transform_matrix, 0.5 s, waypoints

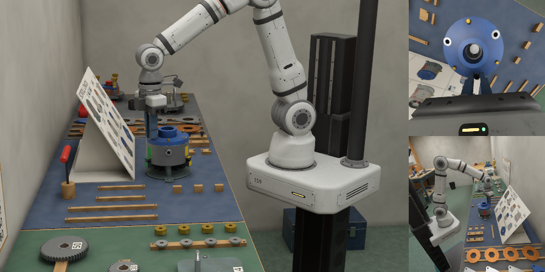R 463 -211 131, 0 0 -100, 20 98 0, 14. Base. Camera 1477 1013 611, -68 -67 -29, -71 71 1
matrix: -0.979 0.203 -0.002 0.463 0.203 0.979 0.000 -0.211 0.002 0.000 -1.000 0.131; gripper: 0.014
base: 0.000 0.000 0.000

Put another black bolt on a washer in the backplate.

matrix: -0.984 0.176 -0.002 0.461 0.176 0.984 0.000 -0.211 0.002 0.000 -1.000 0.144; gripper: 0.020
